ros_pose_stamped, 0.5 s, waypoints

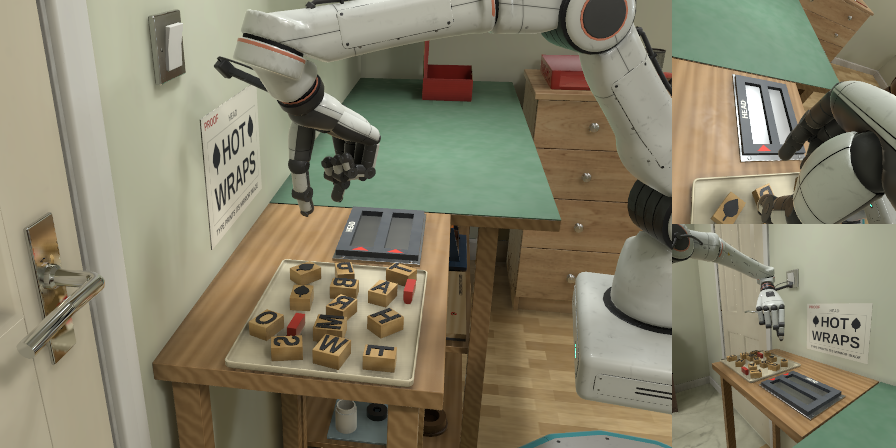R 595 133 948, 9 -5 -99, -42 -91 1, 28, tips 22 32 177, 22 101 178, 9 62 106, -14 57 94, -30 56 85. Base. Camera 286 1058 1320, 27 -88 -39, -96 -29 -1
pose: {position: {x: 0.5951, y: 0.1331, z: 0.9484}, orientation: {x: 0.976, y: -0.213, z: 0.047, w: 0.017}}
gripper: {position: 0.0282}
thumb: {thumb_x: 0.0217, thumb_y: 0.0320, thumb_z: 0.1770}
index: {index_x: 0.0216, index_y: 0.1013, index_z: 0.1781}
middle: {middle_x: 0.0088, middle_y: 0.0617, middle_z: 0.1057}
ring: {ring_x: -0.0143, ring_y: 0.0569, ring_z: 0.0938}
little: {little_x: -0.0304, little_y: 0.0558, little_z: 0.0848}
base: {forward: 0.0000, left: 0.0000, turn_left: 0.000}

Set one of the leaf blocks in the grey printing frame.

pose: {position: {x: 0.6016, y: 0.1508, z: 0.9290}, orientation: {x: 0.957, y: -0.285, z: 0.044, w: 0.014}}
gripper: {position: 0.0295}
thumb: {thumb_x: 0.0215, thumb_y: 0.0312, thumb_z: 0.1772}
index: {index_x: 0.0211, index_y: 0.1023, index_z: 0.1782}
middle: {middle_x: 0.0087, middle_y: 0.0617, middle_z: 0.1060}
ring: {ring_x: -0.0144, ring_y: 0.0568, ring_z: 0.0941}
little: {little_x: -0.0300, little_y: 0.0560, little_z: 0.0849}
